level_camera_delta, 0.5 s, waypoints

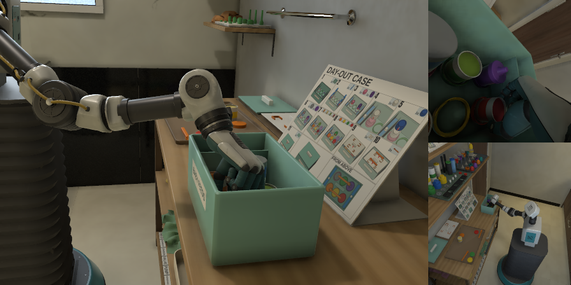R 52 339 596, -16 94 -31, 91 1 -42, 29, tips 15 16 124, 15 75 125, 6 45 63, -10 43 56, -22 42 51. Base. Camera 1186, 2 34 94, 100 -4 0

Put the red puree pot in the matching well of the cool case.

R500502501500500500504t500497500i500504500m500499500r500499500l500500500 B500500500
